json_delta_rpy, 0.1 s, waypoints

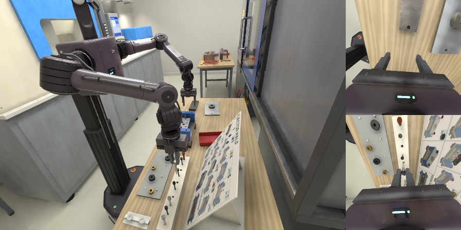R 517 -371 150, 1 0 -100, 100 -9 1, 12. L 509 262 90, 0 0 -100, 100 -6 0, 72. Base. Camera 644 -829 624, -21 85 -49, 98 18 -10

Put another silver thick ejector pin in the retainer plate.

{"right": {"position": {"x": 0.6, "y": 58.3, "z": 28.3}, "rotation": {"roll": -0.1, "pitch": 0.2, "yaw": 0.0}, "grip": 0.00}, "left": {"position": {"x": 0.5, "y": 0.8, "z": -0.5}, "rotation": {"roll": -0.5, "pitch": 0.0, "yaw": 0.1}}, "base": {"forward": 0.5, "left": -0.5, "turn_left": 0.0}}
